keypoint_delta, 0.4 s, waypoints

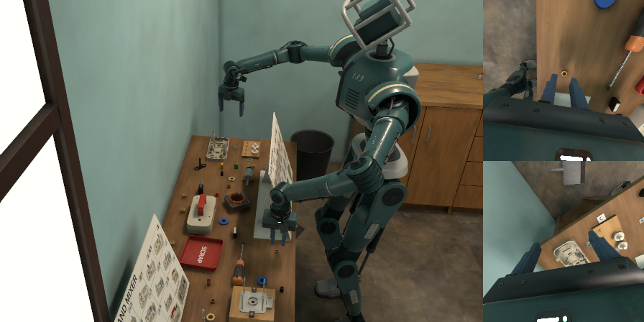R -26 1145 2075, 1 100 1, 89 -1 -45, 92. L 148 1218 1296, 0 100 1, -99 0 17, 25. Base. Camera 1275, 1 56 83, 100 -2 0

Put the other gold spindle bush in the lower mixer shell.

R500500500 L498518505499499496500499503 B500500500
